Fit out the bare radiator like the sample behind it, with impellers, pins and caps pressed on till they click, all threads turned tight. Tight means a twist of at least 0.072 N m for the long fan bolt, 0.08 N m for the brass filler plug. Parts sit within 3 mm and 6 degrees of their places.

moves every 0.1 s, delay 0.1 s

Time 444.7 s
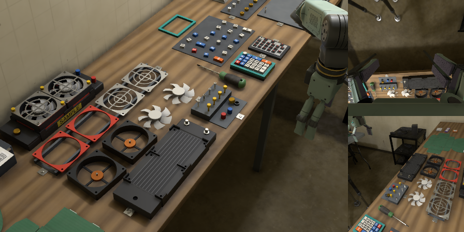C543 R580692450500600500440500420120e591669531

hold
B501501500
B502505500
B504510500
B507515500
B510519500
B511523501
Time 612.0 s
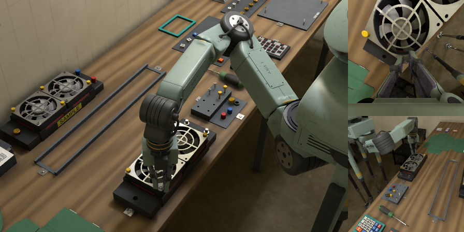C543 R487739440500600500595500530013e533680518

R497501498500438500500e487527502
R497500497500439500500
R498500497501438500500
R499500497501439501500e492511498
R500500497500438500500e495507499
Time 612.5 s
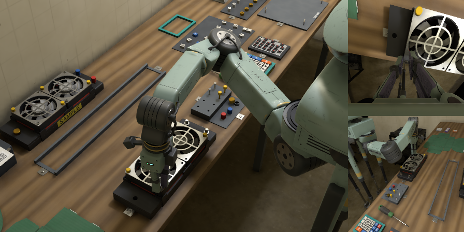C543 R485739439500600500513500599013e527691518

R501500497500439500500e496504498
R501500497500439500500e498499498
R502500497500439500500e499499499
R503500497500439500500e499499499
R503500498500439500500e499500499
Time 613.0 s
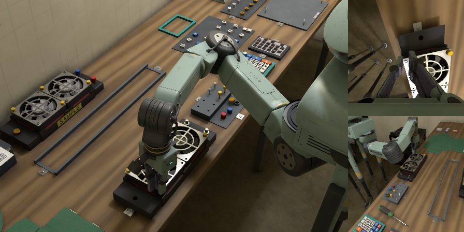C543 R486739437500600500417500556013e526692517

R503500499500438500500e501498500
R503500500500439500500e501500500
R504500501500439500500e502499500
R503500501500439500500e502502502
R503500502500438500500e503500502
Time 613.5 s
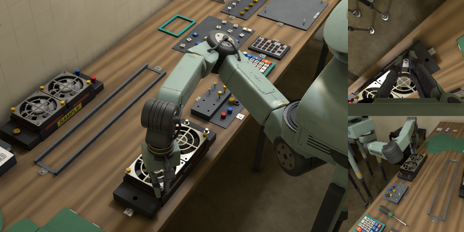C543 R488739437500600500413500450013e526692518

R502500502500439500500e503500502
R502500503500439500500e504499502
R501500503500438500500e503501502
R501500503501451500487e504494501
R500500502501475500500
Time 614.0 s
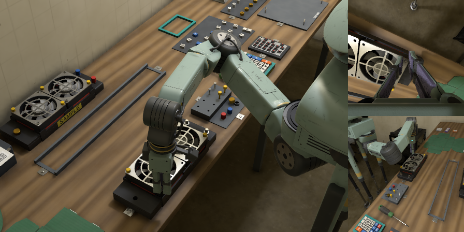C543 R489739439500600500500500400012e528691519

hold
hold
hold
hold
R500500500
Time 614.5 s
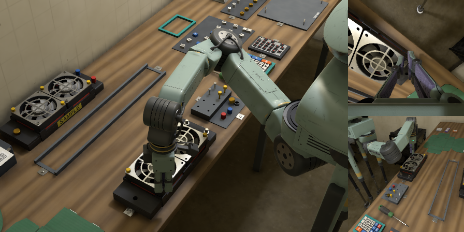C543 R489739439500600500506500400008e528690519

hold
R500500499500513500500
R500500498500537500500
R499500497500555500500
R498500497500561500500
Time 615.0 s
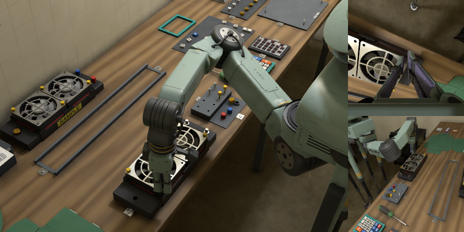C543 R489739438500600500462500408007e530685518

R498500497500561500500e503484496
R497500498500563500500e502490498
R497500499500562501500e498500499
R497500499500562501500
R496500500500562500500e499500500
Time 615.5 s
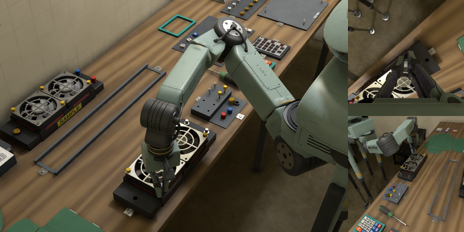C543 R487739437500600500400500493007e530679516

R497500501500562500500e499502500
R497500502500562500500e499504501
R497500502500561500500e500503502
R498500503500561500500e502499501
R499500503500562500500e502500501
